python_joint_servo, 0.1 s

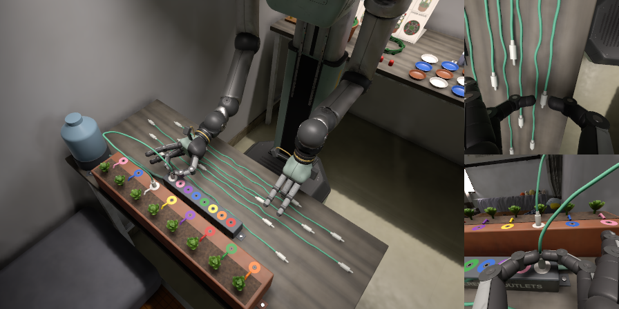R joints -1 -4 -23 76 19 5 90, 642 -63 70, 99 7 -15, 7 -100 0, 1, tips 0 -12 129, 23 95 135, 0 7 131, -23 94 136. L joints -9 -2 4 113 3 -93 -8, 446 258 41, 19 -1 -98, -98 1 -19, 17, tips 0 18 129, 23 -101 130, 0 -16 131, -23 -101 130. Torso joints 809. Base. Camera 971 460 855, -49 -41 -76, -64 77 0
right.servo_j([-0.016, -0.078, -0.398, 1.327, 0.332, 0.088, 1.568])
right.gripper.move(0.001)
right.move_thumb(0.000, -0.012, 0.129)
right.move_index(0.023, 0.095, 0.135)
right.move_middle(0.000, 0.007, 0.131)
right.move_ring(-0.023, 0.094, 0.136)
left.servo_j([-0.158, -0.027, 0.066, 1.968, 0.055, -1.618, -0.136])
left.gripper.move(0.017)
left.move_thumb(0.000, 0.018, 0.129)
left.move_index(0.023, -0.101, 0.130)
left.move_middle(0.000, -0.016, 0.131)
left.move_ring(-0.023, -0.101, 0.130)
torso.move(0.809)
base.move(0.000, 0.000, 0.000)

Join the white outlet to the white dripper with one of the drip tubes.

right.servo_j([-0.022, -0.076, -0.399, 1.333, 0.333, 0.081, 1.564])
right.gripper.move(0.017)
right.move_thumb(0.000, -0.019, 0.129)
right.move_index(0.023, 0.102, 0.130)
right.move_middle(0.000, 0.017, 0.130)
right.move_ring(-0.023, 0.102, 0.130)
left.move_thumb(0.000, 0.019, 0.129)
left.move_index(0.023, -0.103, 0.129)
left.move_ring(-0.023, -0.104, 0.128)
